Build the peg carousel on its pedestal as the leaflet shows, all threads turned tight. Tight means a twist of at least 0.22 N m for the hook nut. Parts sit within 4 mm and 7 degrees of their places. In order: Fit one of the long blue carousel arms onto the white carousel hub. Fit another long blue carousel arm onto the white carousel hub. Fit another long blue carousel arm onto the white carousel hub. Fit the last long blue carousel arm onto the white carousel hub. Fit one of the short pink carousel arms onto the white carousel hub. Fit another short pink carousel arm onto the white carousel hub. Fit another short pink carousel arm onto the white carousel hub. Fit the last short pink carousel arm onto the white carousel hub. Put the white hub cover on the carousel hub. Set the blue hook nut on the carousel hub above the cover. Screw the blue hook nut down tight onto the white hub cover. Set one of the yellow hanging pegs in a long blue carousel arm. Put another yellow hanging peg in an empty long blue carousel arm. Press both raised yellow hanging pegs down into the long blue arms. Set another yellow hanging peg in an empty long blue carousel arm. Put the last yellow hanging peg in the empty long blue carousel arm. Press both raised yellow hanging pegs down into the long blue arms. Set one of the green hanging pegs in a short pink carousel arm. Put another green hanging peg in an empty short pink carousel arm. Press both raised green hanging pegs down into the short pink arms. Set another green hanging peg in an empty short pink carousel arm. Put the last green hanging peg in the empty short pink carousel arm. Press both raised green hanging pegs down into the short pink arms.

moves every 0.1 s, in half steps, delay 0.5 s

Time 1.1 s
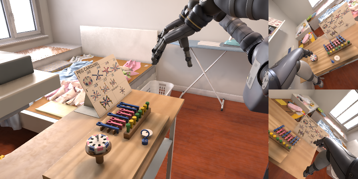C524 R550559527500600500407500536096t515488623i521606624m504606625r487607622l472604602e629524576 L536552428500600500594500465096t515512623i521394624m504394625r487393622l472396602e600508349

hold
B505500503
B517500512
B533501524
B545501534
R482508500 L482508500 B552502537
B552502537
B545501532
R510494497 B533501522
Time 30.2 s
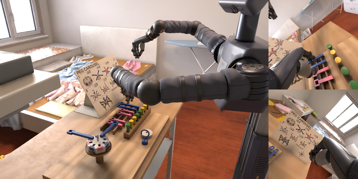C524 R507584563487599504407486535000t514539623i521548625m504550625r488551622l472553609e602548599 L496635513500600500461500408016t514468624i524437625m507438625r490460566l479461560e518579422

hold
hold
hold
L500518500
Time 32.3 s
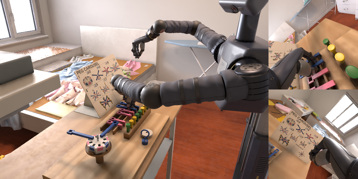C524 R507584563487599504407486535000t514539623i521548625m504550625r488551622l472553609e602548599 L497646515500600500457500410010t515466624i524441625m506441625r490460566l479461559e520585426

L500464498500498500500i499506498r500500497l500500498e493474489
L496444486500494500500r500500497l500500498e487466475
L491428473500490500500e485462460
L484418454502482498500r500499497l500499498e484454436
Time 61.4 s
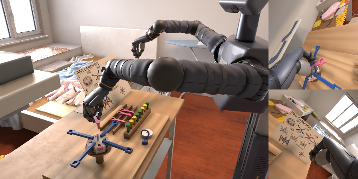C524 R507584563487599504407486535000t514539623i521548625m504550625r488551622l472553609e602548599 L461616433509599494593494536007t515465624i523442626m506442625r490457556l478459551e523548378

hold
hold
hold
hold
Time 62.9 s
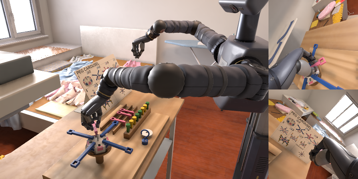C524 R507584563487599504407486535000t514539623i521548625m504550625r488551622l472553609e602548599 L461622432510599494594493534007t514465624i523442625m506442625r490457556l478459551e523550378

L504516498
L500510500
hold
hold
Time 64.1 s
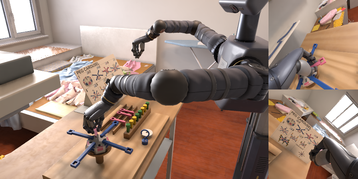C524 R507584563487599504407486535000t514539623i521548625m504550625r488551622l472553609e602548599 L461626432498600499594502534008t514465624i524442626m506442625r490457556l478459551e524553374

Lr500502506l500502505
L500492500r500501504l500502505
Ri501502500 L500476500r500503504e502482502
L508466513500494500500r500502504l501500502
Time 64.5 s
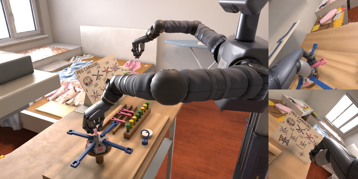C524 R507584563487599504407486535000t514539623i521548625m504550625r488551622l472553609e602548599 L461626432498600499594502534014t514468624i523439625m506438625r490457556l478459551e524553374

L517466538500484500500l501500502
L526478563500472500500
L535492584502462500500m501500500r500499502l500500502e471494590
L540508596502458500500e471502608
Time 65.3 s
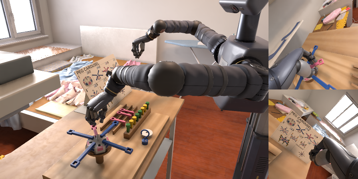C524 R507584563487599505407486535000t514539623i522548625m504550625r488551622l472553609e602548599 L467619445499600500586501552016t515469624i523438626m506438625r490460565l479461558e520548387

L537548586502462500500e510550610
L531552573502468500500
Re500500500 L520552550500478500500e516556564
L511544527500488500500e511558537
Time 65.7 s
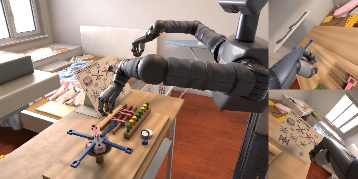C524 R507584563487599504407486535000t514539623i522548625m504550625r488551622l472553609e602548599 L474623464499600499568501574016t515469624i523438626m507438625r490460566l479461559e516553412

L505532509e505542511
L500518500502498500500
hold
hold
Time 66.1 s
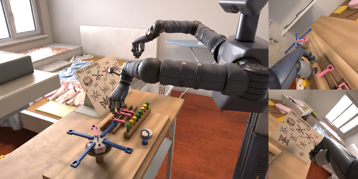C524 R507584563487599504407486535000t514539623i522548625m504550625r488551622l472553609e602548599 L481633481500600500546501589016t515469624i523438626m507438625r490460566l479461559e519565433

hold
L500500500
hold
hold
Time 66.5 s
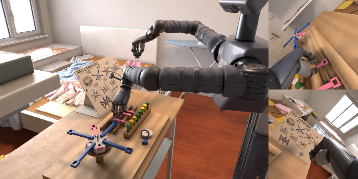C524 R507584563487599504407486535000t514539623i522548625m504550625r488551622l472553609e602548599 L482639483500600500542500591016t515469624i523438626m507438625r490460566l479461559e520571434

L500520500e502522502
L500538500e506542499
Ri500502500 L500536500e506538501
L500520500e504522501
L502510500
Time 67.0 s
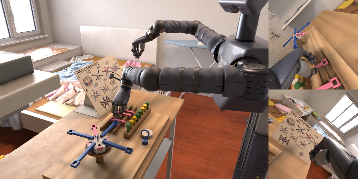C524 R507584563487599504407486535000t514539623i522548625m504550625r488551622l472553609e602548599 L482639484500600500542500591016t515469624i523438626m507438625r490460566l479461559e519571434

hold
L500500500
hold
Lt500496500i500505500m500503501
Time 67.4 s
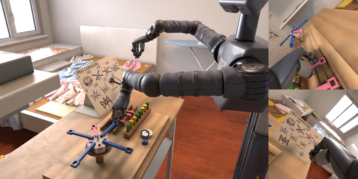C524 R507584563487599504407486535000t514539623i521548625m504550625r488551622l472553609e602548599 L482646484500600500542500591016t515469624i523438626m507438625r490460566l479461559e521578434

Lt500495500i500506500m500504501
Lt500495500i500506499m500505500
Lt500499500i500505500m500506500
Lt501497499i500503499m499502499
Lt501491497i499505498m499504498r500500499l500500499
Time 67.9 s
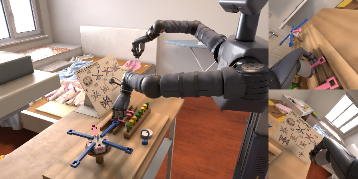C524 R507584563487599504407486535000t514539623i521548625m504550625r488551622l472553609e602548599 L482646484500600500542500591012t515467624i523440626m507439625r490460566l479461559e521578434

Lt501485495i499506497m499505496r500500497l501500497
Lt501490497i500505498m499504498
L500496500r500500497l501499497
L500482500500502500500i499506498m499505498r500500497l501499497e498500496
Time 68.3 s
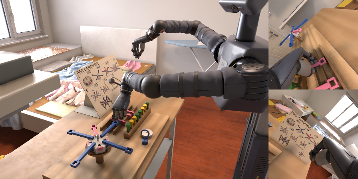C524 R507584563487599504407486535000t514539623i521548625m504550625r488551622l472553609e602548599 L482646483500600500542500591009t515467625i524443626m507442626r490460566l479461559e521578434

L500462500t501489497m499506497
L501442492500508500500t501491497r500500497l500500498
L500426482498518500500m500505498l500500498
L500420466498536500500m500504498r500499497e478434434
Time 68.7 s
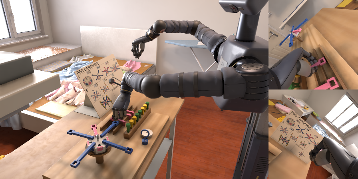C524 R507584563487599504407486535000t514539623i521548625m504550625r488551622l472553609e602548599 L482646484500600500542500591008t515465624i523442626m507441626r490460563l479461556e521578434

L498422452498552500500l500499498e477426410
L499436444498560500500e486442401
Ri500502500 L499450444496562500500t501489497m500505498r499499499e495454398
L499464444496564500500t501487497i499507498m500506498l500499499e503464397
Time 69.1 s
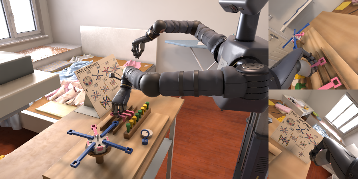C524 R507584563487599504407486535000t514539623i521548625m504550625r488551622l472553609e602548599 L482634482500600500548500587008t515465624i523443626m506442625r490460559l479460553e518573429

L499470446496564500500t501487496r499499499e511470396
Ri501502500 L499474446496562499500r500499499e519472395
L499480444496562499500r500498499
L497484444498562498500
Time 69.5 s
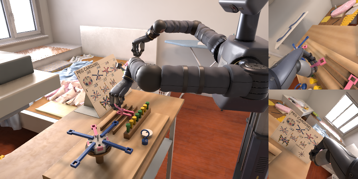C524 R507584563487599504407486535000t514539623i521548625m504550625r488551622l472553609e602548599 L482620471498600498581503559008t515465624i523443626m506442625r490459557l479459551e516559408

L497486444496562499500
L497488444496562499500t502489496
L499492446496562499500t502488496m499507497e551498411
L499494446496564499500e553500421
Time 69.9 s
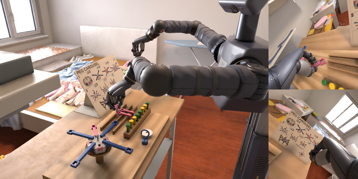C524 R507584563487599504407486535000t514539623i522548625m504550625r488551622l472553609e602548599 L482614457497600496600503508007t514465624i524443626m507442626r490457556l478458551e520554384

L499496446496564497500i499507497m500506497e550502433
L497500444494562497500t501487496
L497504444494562499500
L497508444494564497500
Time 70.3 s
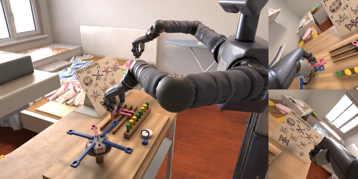C524 R507584563487599504407486535000t514539623i522548625m504550625r488551622l472553609e602548599 L481612446496600494595502467007t515465624i524443626m506442626r490457556l478458551e530554363

L497514446494562497500
L498522456496552499500
L500530470498538498500
L500530484498520498500
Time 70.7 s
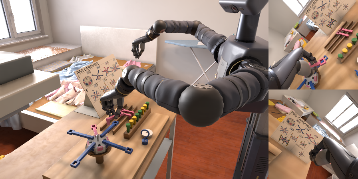C524 R507584563487599504407486535000t514539623i522548625m504550625r488551622l472553609e602548599 L481612434495600493569498428007t515465624i524443625m507442625r490457556l478458551e540555351

L500524496t501491497i499505498m499504498
Ri500502500 L500514500
hold
hold
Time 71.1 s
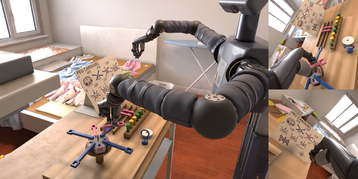C524 R507584563487599504407486535000t514539623i522548625m504550625r488551622l472553609e602548599 L481616424494599492537495407007t515465624i524443625m507442625r490457556l478458551e544559347

Ri500502500
hold
hold
hold
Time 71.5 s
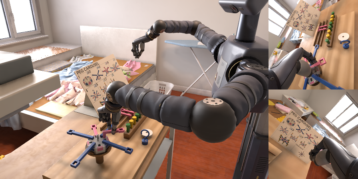C524 R507584563487599504407486535000t514539623i522548625m504550625r488551622l472553609e602548599 L481620423494599491534494406008t515465624i524443625m506442625r490457556l478458551e544560347

L502500500498494502500
L502502500498488502500
L500506500498490502500
L500508500
L502508502
L500508502
L500506502
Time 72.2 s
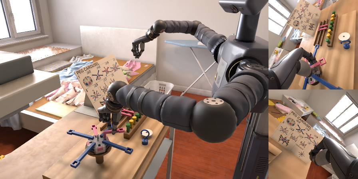C524 R507584563487599504407486535000t514539623i521548625m504550625r488551622l472553609e602548599 L481620423493599490538494408008t515465624i524443625m506442625r490457556l478458551e544560347

L502502502502500500500
L500502498510500497500
L497504494515500492500
L497512492515500492500e504506498
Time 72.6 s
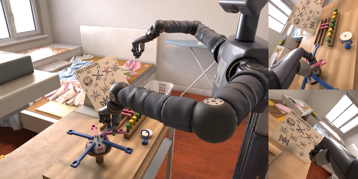C524 R507584563487599504407486535000t514539623i521548625m504550625r488551622l472553609e602548599 L481622424493599489540493409008t515465624i524443625m506442625r490457556l478458551e544561347

L497518492511500495500
L498516496
L500510500
Ri500502500
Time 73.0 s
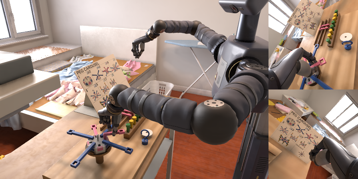C524 R507584563487599504407486535000t514539623i521548625m504550625r488551622l472553609e602548599 L481623423496600497540499408008t515465624i524443625m506442625r490457556l478458551e545562346

L502502500
hold
Ri501502500
L500500500t502493498i499504499m500503499
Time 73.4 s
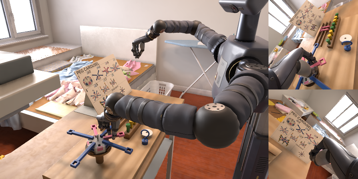C524 R507584563487599504407486535000t514539623i521548625m504550625r488551622l472553609e602548599 L481626423498600501540502408008t515465624i524443625m506442625r490457556l478458551e545563346

Lt501498500i500501500m500501500
Ri500503500 Lt500501500i500499500m500499500
Lt500502500i500498500m500498500
Lt500503500i500497500m500497500
Lt500502500
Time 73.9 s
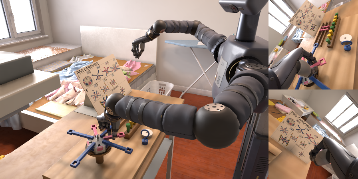C524 R507584563487599504407486535000t514539623i522548625m504550625r488551622l472553609e602548599 L481626423498600501540501408008t515465624i524443625m506442625r490457556l478458551e545563346

Lt500501500i500497500m500498500r500501502l500501501
Lr500504504l500502505
L500498500r500501505l500501504
L500482500r500501503l501502504
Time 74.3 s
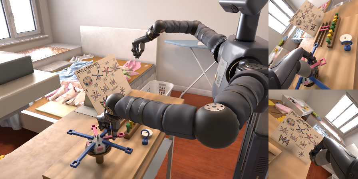C524 R507584563487599504407486535000t514539623i521548625m504550625r488551622l472553609e602548599 L481626423498600501540501408013t515468624i524441625m507440626r490457556l478458551e545563346

L501466506500502500500r500499504l501501504
L504464534500512500500l501501504
L508472564500522500500r500499503l500499503
L511486591500528500500r500500502l500500502
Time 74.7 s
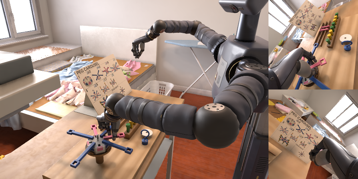C524 R507584563487599504407486535000t514539623i521548625m504550625r488551622l472553609e602548599 L481626423498600501540501408016t515469624i524438625m507438626r490459560l478460554e545563346

L514498609500534500500e440494568
Re502496500 L514506615498538498500r500501501
L514510615498538500500r500501501
L516516615500536500500
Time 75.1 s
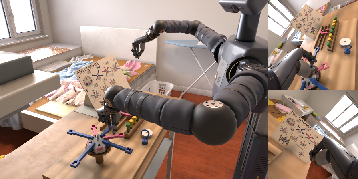C524 R507584563487599505407486535000t514539623i521548625m504550625r488551622l472553609e602548599 L482619432498600501529501404016t515469624i524438625m507438626r490458564l478461559e542561349

L516522611500536500500
L514524611500536500500
L514530611500536500500
L516538609500534500500e476532614
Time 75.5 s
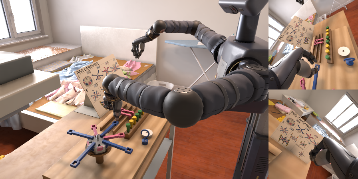C524 R507584563487599504407486535000t514539623i521548625m504550625r488551622l472553609e602547599 L484620455499600500505500400016t515469624i524438625m507438626r490459565l478461560e528561366

L515544601500532500500e486534615
Ri500502500 L512548579502526500500e496536595
L507546554502518500500e503530568
L503538526
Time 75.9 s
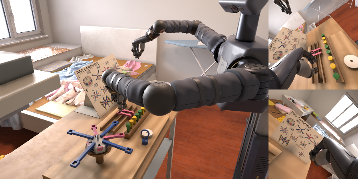C524 R507584563487599505407486535000t514539623i521548625m504550625r488551622l472553609e602547599 L487625480499600500477500403016t515469624i524438625m507438626r490460566l478461560e518567389

L501526508
L500512500
hold
hold
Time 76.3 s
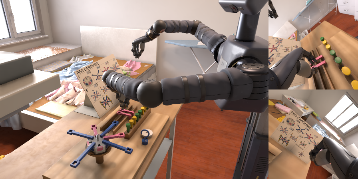C524 R507584563487599504407486535000t514539623i521548625m504550625r488551622l472553609e602547599 L489636498500600500458500409016t515469624i524438625m507438626r490460566l478461560e516575411

hold
hold
L500520500
L500538500
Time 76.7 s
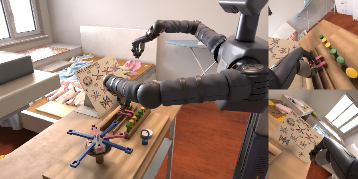C524 R507584563487599504407486535000t514539623i521548625m504550625r488551622l472553609e602547599 L490639499500600500457500410016t515469624i524438625m507438626r490460566l478461560e516577412

L500534500
L498520500
Ri501502500 L500508500
hold
hold
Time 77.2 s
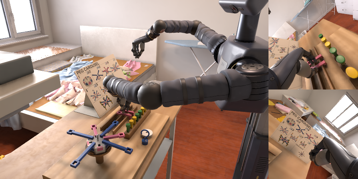C524 R507584563487599504407486535000t514539623i521548625m504550625r488551622l472553609e602547599 L490643499500600500457500410016t515469624i524438625m507438626r490460566l478461560e517579413

hold
Lt500496500i500505500m500505500
Lt500495500
Lt500495500i500506500m500506500
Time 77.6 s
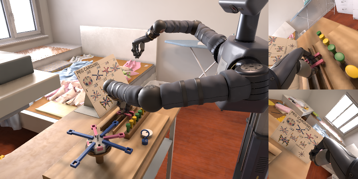C524 R507584563487599504407486535000t514539623i522548625m504550625r488551622l472553609e602547599 L489646499500600501457500410016t515469624i524438625m507438625r490460566l478461560e517581414

Ri500502500 Lt500499500i499503500m500501500
Lt501495498i499503498m500503498l501500499
Lt501489496i499504498m499505497r500500497l501500497
L500498498t502486495i499505498m499506497
L500482500i499506498r500500497l501500497
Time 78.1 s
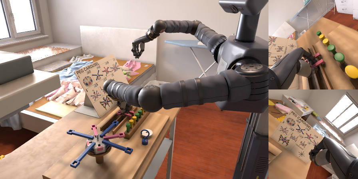C524 R507584563487599504407486535000t514539623i522548625m504550625r488551622l472553609e602547599 L489646499500600501457500410010t515466625i524441626m507441626r490460566l478461560e517581414

L498464498r500500497l501499497
L492446483500496500500e493464477
L485434464500492498500r500500497l500500498e493456459
L474430441500486498500r500500497l500500498e496458438
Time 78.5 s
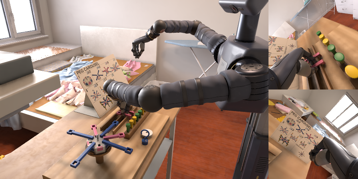C524 R507584563487599504407486535000t514539623i521548625m504550625r488551622l472553609e602547599 L489646499500600500457500410008t515465624i524442625m506443625r490460564l479461558e517581413

L464432422498480498500e499462430
L459438410498476496500e506464423
L458446405500474496500t501488497r500499498l500499499e509466424
L456454403500474496500
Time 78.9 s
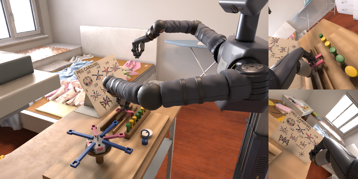C524 R507584563487599504407486535000t514539623i521548625m504550625r488551622l472553609e602547599 L488635495500600500460500408007t515465624i524442625m506442625r490460560l479461554e516574408

L453458401498474496500
L453462399498474496500t501488496r499499499l500499499
L453468397498474496500e518480447
L453472397498472496500e520480451
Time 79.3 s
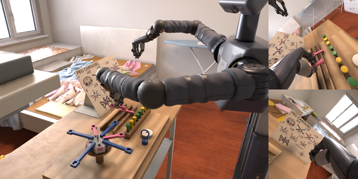C524 R507584563487599504407486535000t514539623i521548625m504550625r488551622l472553609e602547599 L480623479502600500474500403007t515465624i524442625m506442625r490460558l479460553e517566391

L453476397496472497500r500498499l500499499e521486457
L453482395496472497500e516490466
L451488395496472497500
L451502395496472497500
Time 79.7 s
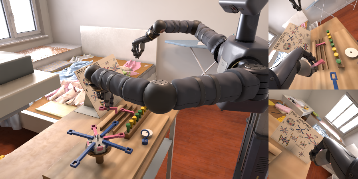C524 R507584563487599504407486535000t514539623i521548625m504550625r488551622l472553609e602547599 L471614456505600499494500400007t515465624i524442625m506442625r490458557l478459552e522562378

L455518401496474499500
L466536426498482498500
L480546456498490498500
L492542483498496500500e500514500
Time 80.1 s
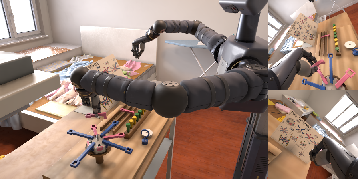C524 R507584563487599504407486535000t514539623i521548625m504550625r488551622l472553609e602547599 L460609433508600498516497401007t515465624i524442625m506442625r490457556l478458551e526560370

L498528498e500504500
L500512502
hold
hold
